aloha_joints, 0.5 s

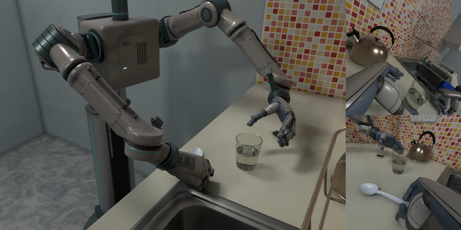R joints 115 35 28 70 22 -55 -40, 616 -178 -3, -29 36 -89, 78 63 0, 0, tips 18 35 104, 19 57 103, 6 36 87, -8 31 78, -18 32 71. L joints 119 -2 -6 72 120 -70 -35, 684 37 90, -12 -91 -40, -99 13 0, 88, tips 15 4 122, 21 -98 121, 4 -99 123, -12 -99 120, -28 -98 100. Torso joints 741. Camera 1051 -658 502, -66 61 -44, 68 73 0
[2.076, -0.029, -0.102, 1.254, 2.088, -1.216, -0.603, 0.94, 0.015, 0.004, 0.122, 0.021, -0.098, 0.121, 0.004, -0.099, 0.123, -0.012, -0.099, 0.120, -0.028, -0.098, 0.100, 1.999, 0.606, 0.493, 1.219, 0.382, -0.953, -0.692, 0.00, 0.018, 0.035, 0.104, 0.019, 0.057, 0.103, 0.006, 0.036, 0.087, -0.008, 0.031, 0.078, -0.018, 0.032, 0.071, 0.741]

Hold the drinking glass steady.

[2.076, -0.029, -0.102, 1.254, 2.088, -1.216, -0.602, 0.94, 0.015, 0.004, 0.122, 0.021, -0.098, 0.121, 0.004, -0.099, 0.123, -0.013, -0.099, 0.120, -0.028, -0.099, 0.100, 1.996, 0.606, 0.494, 1.217, 0.383, -0.953, -0.694, 0.00, 0.018, 0.038, 0.102, 0.020, 0.053, 0.101, 0.006, 0.034, 0.083, -0.008, 0.030, 0.074, -0.016, 0.031, 0.067, 0.741]
